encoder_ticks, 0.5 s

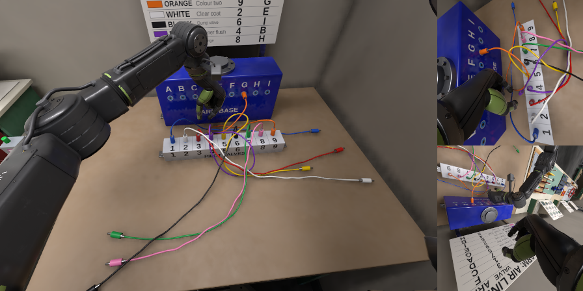R joints 128 14 -93 27 120 -93 -122, 632 -164 479, 80 -1 -60, -39 74 -54, 15, tips 15 26 124, 15 69 126, 6 44 74, -10 40 66, -22 39 59. L joints 86 1 -72 51 78 -87 -16, 570 -17 109, -16 35 -92, -42 82 38, 11, tips 15 -29 124, 15 -65 125, 6 -43 75, -10 -41 66, -21 -39 60. Torso joints 390. Base. Head -6 49. Camera 102 -9 506, 65 -7 -75, -10 -99 0
3504,2203,991,2352,3417,992,662,15,15,26,124,15,69,126,6,44,74,-10,40,66,-22,39,59,3024,2064,1227,2627,2938,1063,1869,11,15,-29,124,15,-65,125,6,-43,75,-10,-41,66,-21,-39,60,390,0,0,2048,1981,2603

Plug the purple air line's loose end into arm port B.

3504,2203,991,2352,3417,991,661,15,15,26,124,16,69,126,6,43,74,-10,40,66,-22,39,59,3020,2066,1226,2629,2934,1067,1874,11,14,-28,125,15,-65,126,6,-44,74,-10,-41,67,-21,-39,59,390,0,0,2048,1981,2603
